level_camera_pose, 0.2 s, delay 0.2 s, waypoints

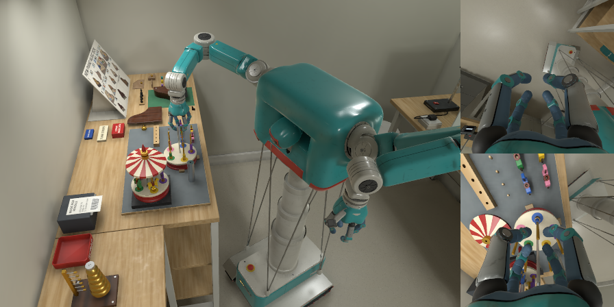R -197 847 1164, 1 100 0, 60 -1 -80, 29, tips 0 -21 123, 22 0 123, 0 22 123, -22 0 123. L 321 755 562, 0 100 1, -100 0 6, 30, tips 0 22 123, 22 0 123, 0 -21 123, -22 0 123. Base. Camera 1010, 1 65 76, 100 -2 0
R451712541501600500560499420029t500500500i500500500m500500500r500500500 L580689391500600501400500506030t500500500i500500500m500500500r500500500 B500500500

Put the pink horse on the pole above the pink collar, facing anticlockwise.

R456712551501600500569499428030 L580689391498600501400498506029i499500500r501500500 B499500500
